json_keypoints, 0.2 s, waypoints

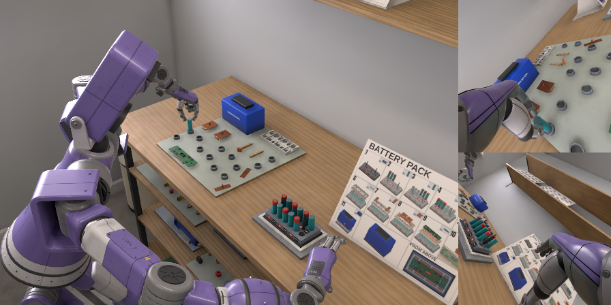R 657 -246 151, 56 48 -68, 21 71 68, 96, tips 15 -12 123, 21 106 124, 4 106 125, -13 107 122. L 308 643 80, 0 0 -100, -100 -4 0, 10, tips 15 -28 125, 15 -64 126, 6 -43 74, -10 -40 66. Base. Camera 367 -1087 1105, 4 82 -57, 100 -8 -3
{"right": {"points": [589.3, -303.7, 232.0, 644.4, -287.0, 111.8, 668.8, -205.2, 190.2], "thumb": [15.0, -12.1, 123.1], "index": [21.1, 105.7, 124.2], "middle": [4.0, 106.4, 125.3], "ring": [-12.5, 106.8, 121.6]}, "left": {"points": [308.5, 643.3, 199.8, 292.9, 642.8, 79.9, 323.4, 643.9, 79.8], "thumb": [14.8, -28.1, 124.9], "index": [15.2, -63.9, 125.8], "middle": [6.4, -43.2, 74.1], "ring": [-9.7, -40.4, 65.8]}, "base": [0.0, 0.0, 0.000]}

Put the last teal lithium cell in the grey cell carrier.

{"right": {"points": [589.0, -302.7, 232.9, 644.1, -286.1, 112.7, 668.5, -204.2, 191.1], "thumb": [14.9, -12.0, 123.1], "index": [21.1, 105.6, 124.3], "middle": [3.9, 106.3, 125.3], "ring": [-12.6, 106.7, 121.6]}, "left": {"points": [308.8, 643.1, 194.2, 298.6, 643.0, 74.2, 318.6, 643.7, 74.2], "thumb": [14.8, -34.0, 124.8], "index": [15.8, -56.7, 124.7], "middle": [6.4, -43.3, 74.3], "ring": [-9.7, -40.4, 65.9]}, "base": [0.0, 0.1, 0.000]}
